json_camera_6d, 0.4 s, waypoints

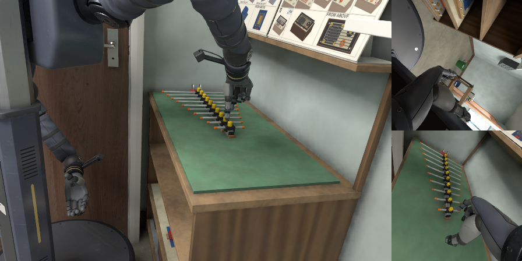R 104 -61 954, -7 91 40, 27 -37 89, 50, tips 15 3 125, 15 93 125, 6 43 75, -10 40 66, -21 39 59. L -383 196 994, 11 -10 -99, -40 -92 5, 96, tips 15 12 123, 21 -106 124, 4 -106 125, -13 -107 122, -28 -104 102. Base. Camera 1217, 9 -92 -38
{"right": {"position": [0.104, -0.061, 0.954], "rotation": [-0.960, -0.171, 0.222, 0.271, -0.368, 0.889], "gripper": 0.050, "thumb": [0.015, 0.003, 0.125], "index": [0.015, 0.093, 0.125], "middle": [0.006, 0.043, 0.075], "ring": [-0.010, 0.040, 0.066], "little": [-0.021, 0.039, 0.059]}, "left": {"position": [-0.383, 0.196, 0.994], "rotation": [0.911, -0.389, 0.140, -0.398, -0.916, 0.047], "gripper": 0.096, "thumb": [0.015, 0.012, 0.123], "index": [0.021, -0.106, 0.124], "middle": [0.004, -0.106, 0.125], "ring": [-0.013, -0.107, 0.122], "little": [-0.028, -0.104, 0.102]}, "base": [0.000, 0.000, 0.000]}

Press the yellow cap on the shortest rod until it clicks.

{"right": {"position": [0.087, -0.063, 0.888], "rotation": [-0.958, -0.185, 0.219, 0.273, -0.354, 0.894], "gripper": 0.049, "thumb": [0.015, 0.003, 0.125], "index": [0.015, 0.091, 0.125], "middle": [0.006, 0.043, 0.074], "ring": [-0.010, 0.040, 0.066], "little": [-0.021, 0.039, 0.059]}, "left": {"position": [-0.383, 0.196, 0.994], "rotation": [0.910, -0.389, 0.141, -0.399, -0.916, 0.047], "gripper": 0.096, "thumb": [0.015, 0.012, 0.123], "index": [0.021, -0.106, 0.124], "middle": [0.004, -0.106, 0.125], "ring": [-0.013, -0.107, 0.122], "little": [-0.028, -0.104, 0.102]}, "base": [0.000, 0.000, 0.000]}
